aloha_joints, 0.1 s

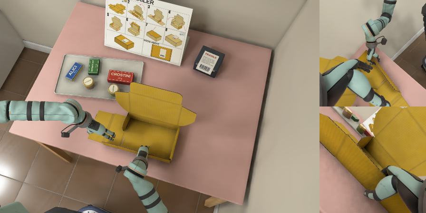R joints 41 30 -35 110 46 -100 75, 528 -104 801, 6 1 -100, 99 14 6, 13, tips 13 26 105, 18 52 106, 3 53 106. L joints 103 59 -92 101 130 -51 -14, 508 73 934, -1 5 -100, -17 98 5, 81, tips 12 10 103, 18 -89 104, 3 -90 105. Torso joints 196. Base. Camera 297 -293 2080, 35 16 -93, 41 -91 0
[1.803, 1.035, -1.601, 1.757, 2.264, -0.889, -0.250, 1.00, 0.012, 0.010, 0.103, 0.018, -0.089, 0.104, 0.003, -0.090, 0.105, 0.713, 0.522, -0.616, 1.925, 0.811, -1.747, 1.309, 0.16, 0.013, 0.026, 0.105, 0.018, 0.052, 0.106, 0.003, 0.053, 0.106, 0.196, 0.000, 0.000, 0.000]

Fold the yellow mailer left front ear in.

[1.803, 1.035, -1.601, 1.757, 2.264, -0.889, -0.250, 1.00, 0.012, 0.010, 0.103, 0.018, -0.089, 0.104, 0.003, -0.090, 0.105, 0.713, 0.521, -0.616, 1.925, 0.811, -1.747, 1.309, 0.03, 0.013, 0.032, 0.105, 0.018, 0.045, 0.106, 0.003, 0.047, 0.106, 0.196, 0.000, 0.000, 0.000]
